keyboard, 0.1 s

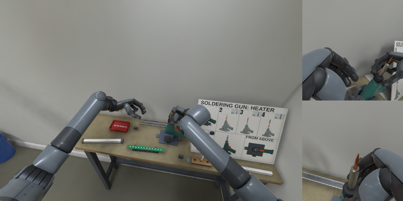R 110 544 500, -46 88 12, 25 0 97, 33, tips 17 22 124, 26 72 125, 6 71 125, -13 40 66. L -54 498 501, 75 54 -37, -45 1 -89, 27, tips 17 -25 123, 25 -68 125, 6 -68 124, -13 -41 67. Base. Camera 708, 0 63 78, 100 0 0

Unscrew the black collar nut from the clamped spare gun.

R> e9 x1
